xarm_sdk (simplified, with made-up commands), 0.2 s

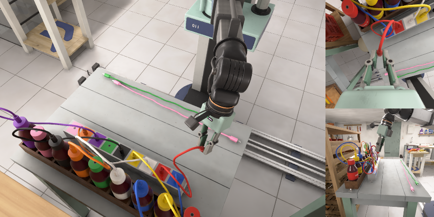R 758 225 1044, 33 -2 -94, -36 -93 -10, 15. Base. Camera 1108 287 1666, -52 -29 -80, -48 88 -1
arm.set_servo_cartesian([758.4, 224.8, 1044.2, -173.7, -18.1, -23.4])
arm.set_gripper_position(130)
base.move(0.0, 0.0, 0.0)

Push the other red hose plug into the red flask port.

arm.set_servo_cartesian([823.7, 249.3, 1061.2, -176.8, -34.9, -16.4])
arm.set_gripper_position(0)
base.move(0.0, 0.1, 0.0)
